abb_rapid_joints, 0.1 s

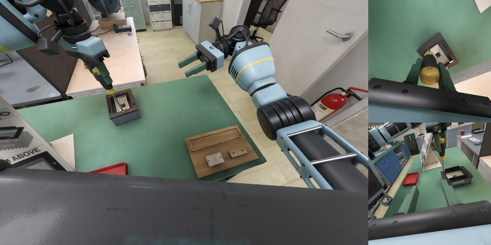R joints 92 0 -29 42 -74 102 -75, 566 27 247, -45 85 -26, 88 47 0, 50. L joints 125 51 -88 96 -80 102 -154, 504 300 238, 0 1 -100, 34 94 0, 33. Torso joints 447. Base. Head 4 55. Camera 162 5 490, 58 4 -82, 6 -100 0
T_ROB_R: MoveAbsJ [91.6,0.2,-28.8,42.5,-73.6,101.9,-75.0], vmax, fine, tool0;
T_ROB_R: g_MoveTo 50.0;
T_ROB_L: MoveAbsJ [125.3,51.4,-87.8,96.0,-80.2,102.1,-154.2], vmax, fine, tool0;
T_ROB_L: g_MoveTo 33.1;
Set_torso [446.9];
Set_base [0.0,0.0,0.0];
Set_head [3.7,54.8];

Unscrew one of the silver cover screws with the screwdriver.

T_ROB_R: MoveAbsJ [91.7,0.2,-28.8,42.4,-73.6,101.9,-75.1], vmax, fine, tool0;
T_ROB_L: MoveAbsJ [124.7,51.7,-88.1,96.4,-80.6,101.4,-151.3], vmax, fine, tool0;
T_ROB_L: g_MoveTo 0.2;
Set_head [3.6,54.7];
